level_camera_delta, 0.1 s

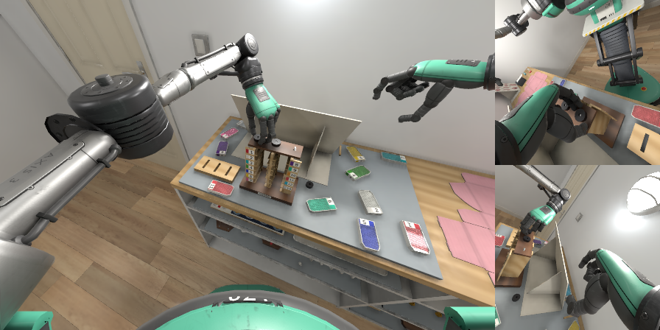R 339 200 369, -22 93 28, -60 -35 72, 41, tips 15 9 117, 15 86 118, 6 44 75, -10 40 66, -22 39 59. L 33 311 406, -1 100 0, -56 -1 83, 33, tips 15 -23 124, 24 -71 125, 6 -72 125, -10 -40 63, -21 -39 56. Base. Head 0 45. Camera 540, 0 74 67, 100 0 0

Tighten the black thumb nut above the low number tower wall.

R500500500500500500501t500499500i500500500m500500500r500500500l500500499 L499500500501468500499t500500500i500500500m500501500r500500501l500501502
